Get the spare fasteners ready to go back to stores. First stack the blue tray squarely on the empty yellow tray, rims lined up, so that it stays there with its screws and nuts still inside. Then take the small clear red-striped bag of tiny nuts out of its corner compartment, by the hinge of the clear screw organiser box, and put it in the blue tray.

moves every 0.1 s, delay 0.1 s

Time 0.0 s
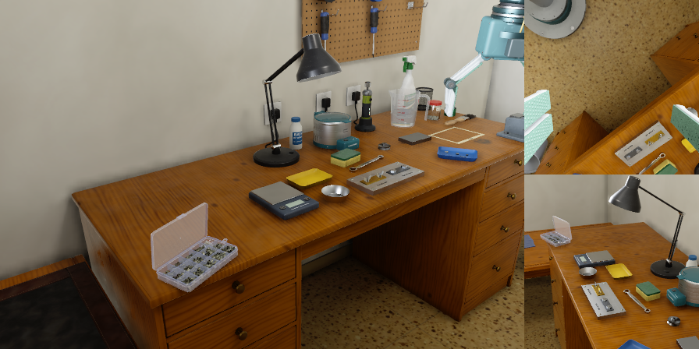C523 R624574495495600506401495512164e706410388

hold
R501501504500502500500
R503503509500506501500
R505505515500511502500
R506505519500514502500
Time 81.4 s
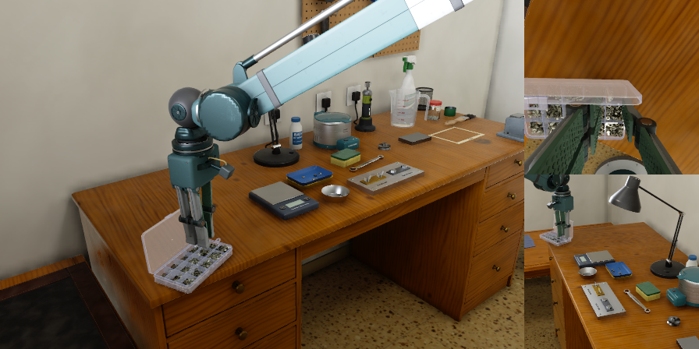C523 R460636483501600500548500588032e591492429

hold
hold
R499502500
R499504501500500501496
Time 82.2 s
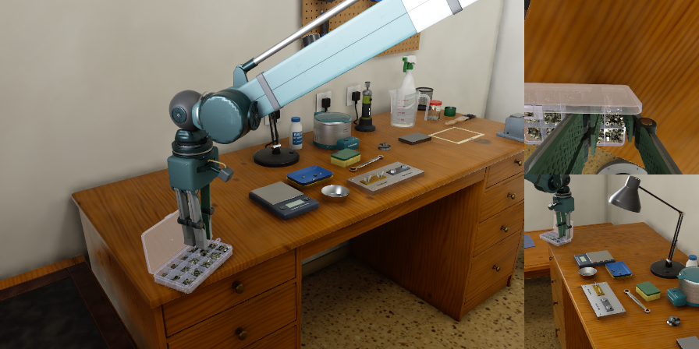C523 R459638484500600500548500588032e591493429

hold
R500500500500500500492
R500500500
hold
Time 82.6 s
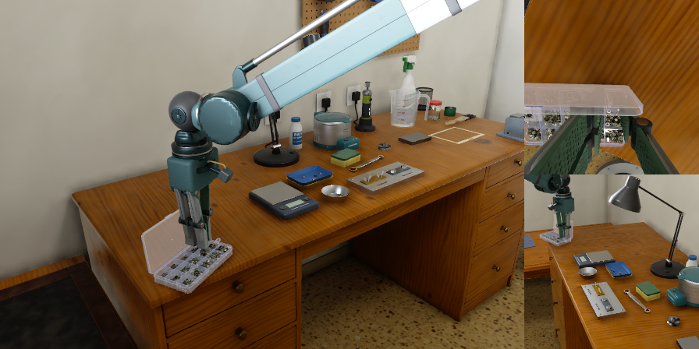C523 R459638484500600500548500588020e591493429

hold
R500500500500500500493
hold
R500501500
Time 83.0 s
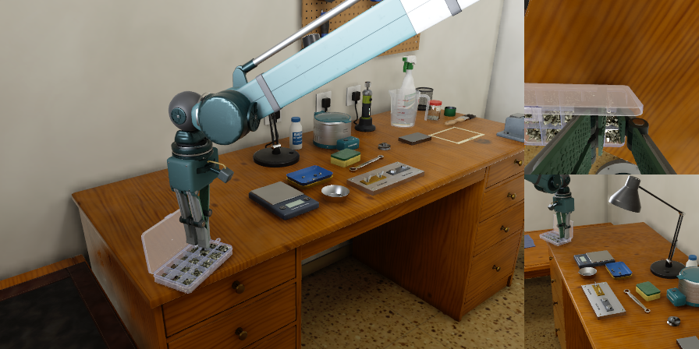C523 R459638484500600500548500588013e591493429

hold
R500500500500500500496
R500500500
hold
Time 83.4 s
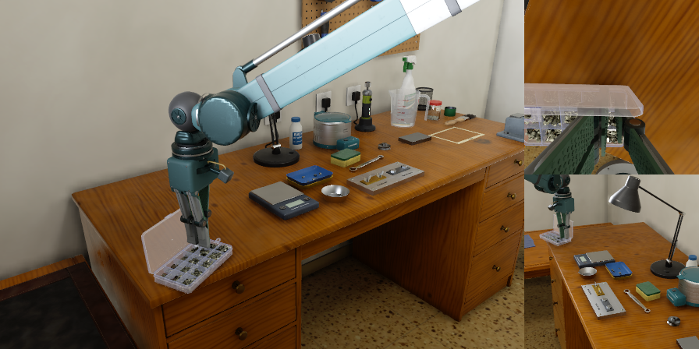C523 R459638484500600500548500588008e590493429

hold
hold
R500501500
R500501500500500500503
R500501500500500500503
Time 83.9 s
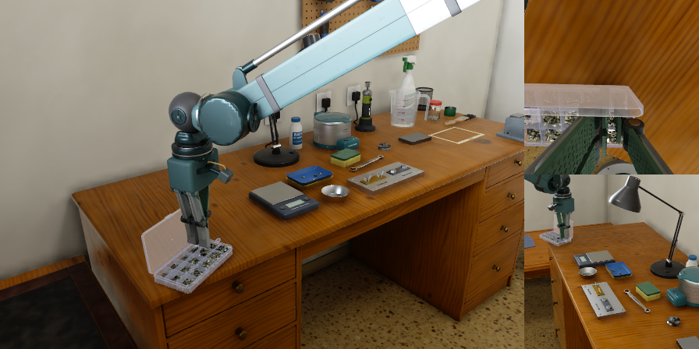C523 R459639484500600500548500588008e590493429

R500501500500500500497
hold
R500501500500500500496
hold
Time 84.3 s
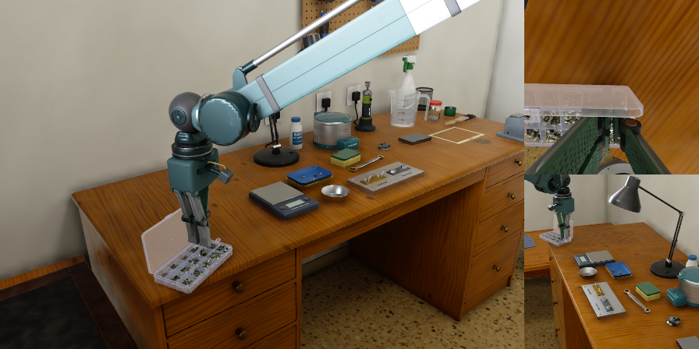C523 R459639484500600500548500588001e590493429

hold
hold
hold
hold
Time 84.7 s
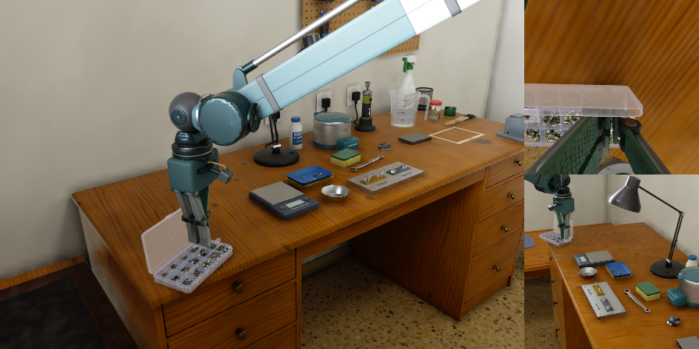C523 R459639484500600500548500588001e590493429

hold
R500500500
R500499500
R500498500
R500498500
hold
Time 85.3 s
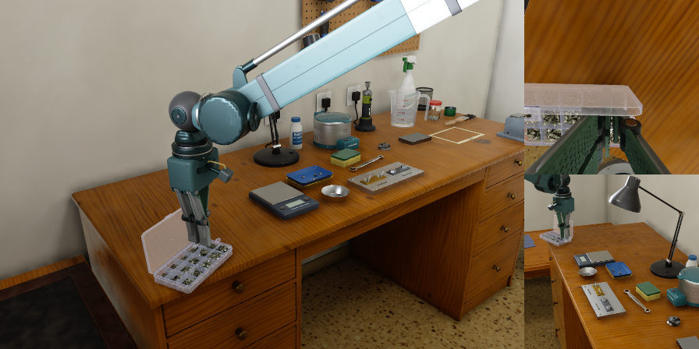C523 R459638484500600500548500588001e591493429

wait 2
R500499500
R500497500
R500496500
R500497500
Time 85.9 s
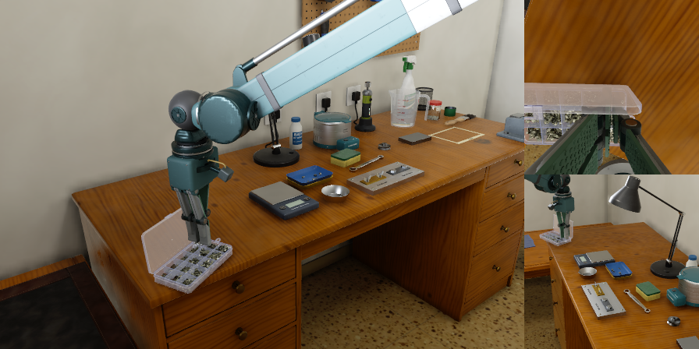C523 R459637484500600500548500588001e591492429

R500497500
R500497500
hold
hold
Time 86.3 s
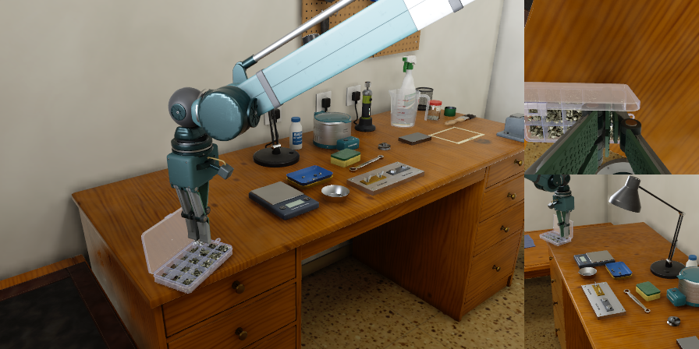C523 R459636484500600500548500588001e591492429

hold
hold
R500496500
R501491499
R502489499
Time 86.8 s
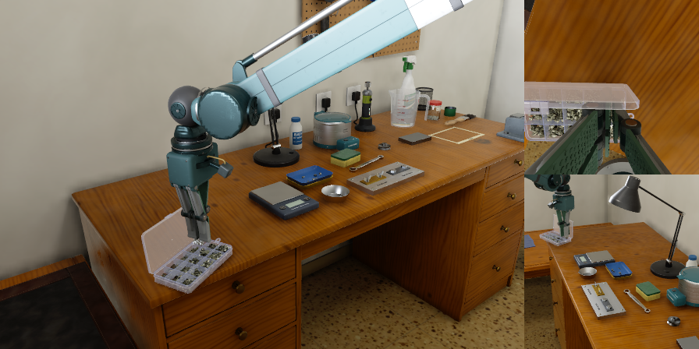C523 R459635484500600500548500588001e591491429

R504488498
R509486498
R514483500501501501500
R518487511502503503500
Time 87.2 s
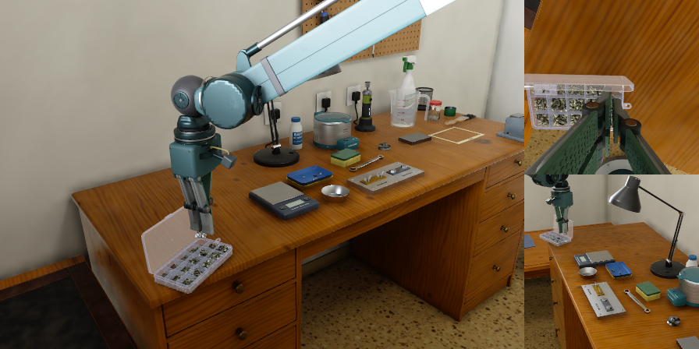C523 R462629483500600500548500588001e594486428

R522491523503505504500
R526495535505507505500
R529495541506508507500
R531496543507508508500
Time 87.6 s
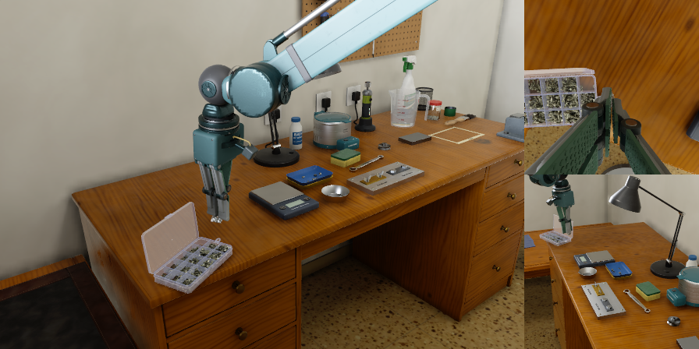C523 R472625495492599507556499583001e602475430

R531496544507508508500
R531495543507508507500
R532496544507509507500
R532496542507509506500
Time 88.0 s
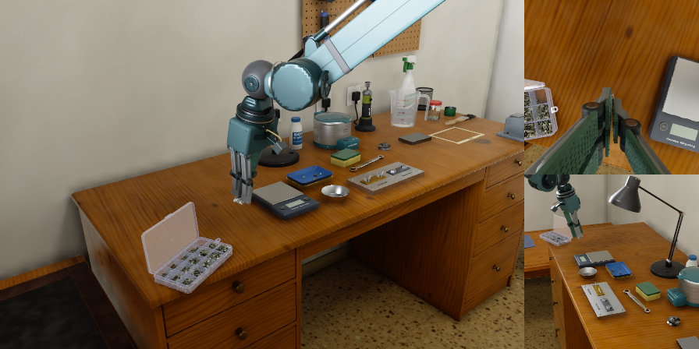C523 R485623514481597517566499575001e613465435

R532497543506508505500
R533498542505507505500
R535500542505507504500
R536501540504507502500
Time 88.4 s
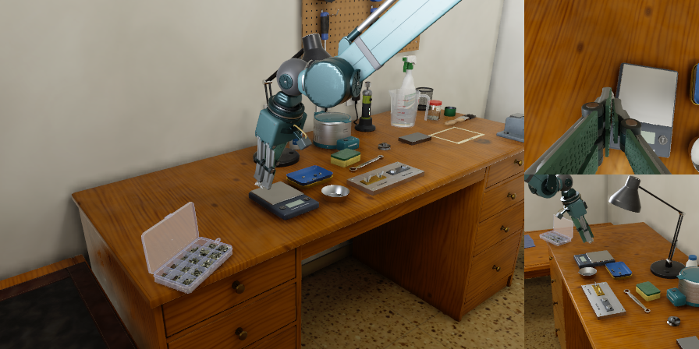C523 R500622533475593527574501567001e621460441

R536501539503507501500
R535503539503506501500
R533505537502505500500
R528507533501504499500
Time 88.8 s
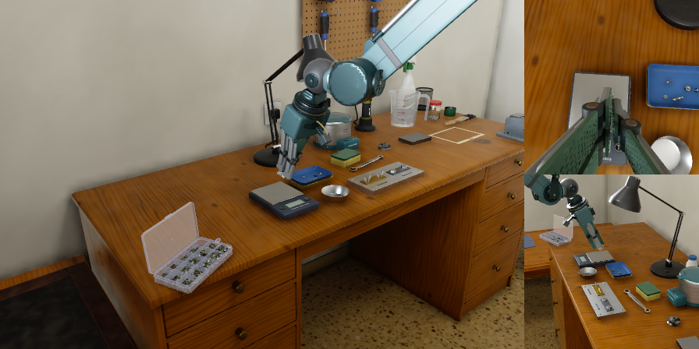C523 R515623551474591533580501560001e628458447

R522508529501503499500
R517509527
R515510527
R512510524
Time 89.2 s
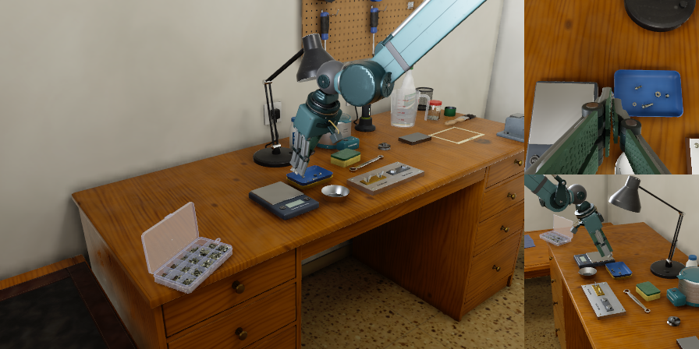C523 R525627564476591534582501557001e631461454

R509508519
R505504510
hold
hold
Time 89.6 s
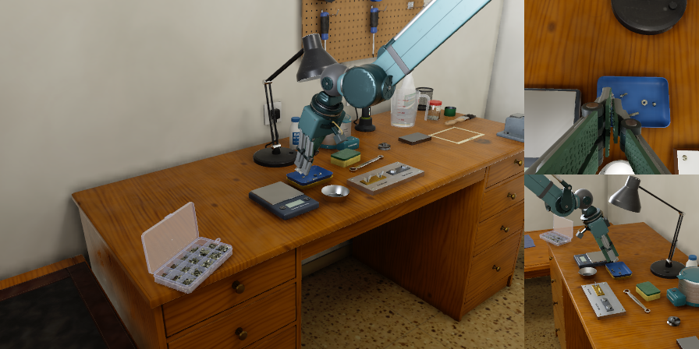C523 R528630571476591534582500558001e632464459

R500500500
R500501501
R500505503
R500509504
R500510504
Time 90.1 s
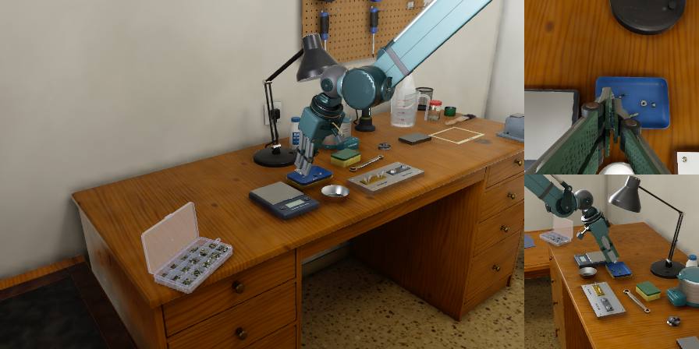C523 R528631572476591534582500557001e632465460

R500509503
R500507502
R500506502500500500510
R501503501
